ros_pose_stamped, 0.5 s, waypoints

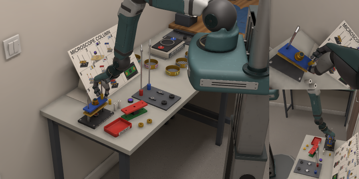R 537 -292 108, 0 0 -100, 84 -55 -1, 27, tips 15 26 124, 24 68 125, 6 68 125. Base. Camera 172 1423 1220, 10 -84 -53, -99 -12 0
pose: {position: {x: 0.5374, y: -0.2920, z: 0.1076}, orientation: {x: -0.879, y: -0.476, z: 0.001, w: 0.003}}
gripper: {position: 0.0267}
thumb: {thumb_x: 0.0149, thumb_y: 0.0261, thumb_z: 0.1242}
index: {index_x: 0.0239, index_y: 0.0677, index_z: 0.1252}
middle: {middle_x: 0.0060, middle_y: 0.0678, middle_z: 0.1251}
base: {forward: 0.0000, left: 0.0000, turn_left: 0.000}

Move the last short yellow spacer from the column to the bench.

pose: {position: {x: 0.5373, y: -0.2921, z: 0.1075}, orientation: {x: -0.879, y: -0.476, z: 0.001, w: 0.003}}
gripper: {position: 0.0133}
thumb: {thumb_x: 0.0149, thumb_y: 0.0333, thumb_z: 0.1242}
index: {index_x: 0.0239, index_y: 0.0600, index_z: 0.1252}
middle: {middle_x: 0.0060, middle_y: 0.0593, middle_z: 0.1252}
base: {forward: 0.0002, left: 0.0000, turn_left: 0.001}
